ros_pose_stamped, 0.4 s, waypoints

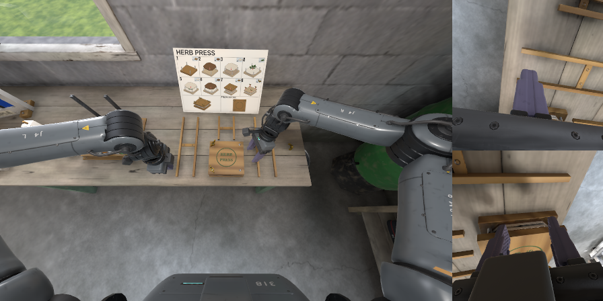R 452 -120 89, -24 27 -93, -95 -27 17, 55. L 380 229 132, 0 0 -100, 100 0 0, 0. Base. Head 0 69. Camera 216 0 728, 37 0 -93, 0 -100 0
right_pose: {position: {x: 0.4525, y: -0.1199, z: 0.0886}, orientation: {x: -0.776, y: 0.602, z: 0.182, w: 0.033}}
right_gripper: {position: 0.0554}
left_pose: {position: {x: 0.3804, y: 0.2294, z: 0.1319}, orientation: {x: -0.708, y: -0.706, z: 0.001, w: 0.001}}
left_gripper: {position: 0.0000}
base: {forward: 0.0000, left: 0.0000, turn_left: 0.000}
head: {pan: 0.000, tilt: 1.197}

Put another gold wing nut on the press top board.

right_pose: {position: {x: 0.4889, y: -0.2252, z: 0.0698}, orientation: {x: -0.740, y: 0.668, z: -0.004, w: -0.080}}
left_pose: {position: {x: 0.3802, y: 0.2296, z: 0.1319}, orientation: {x: -0.708, y: -0.706, z: 0.001, w: 0.001}}
base: {forward: 0.0000, left: -0.0002, turn_left: 0.000}
head: {pan: -0.003, tilt: 1.196}
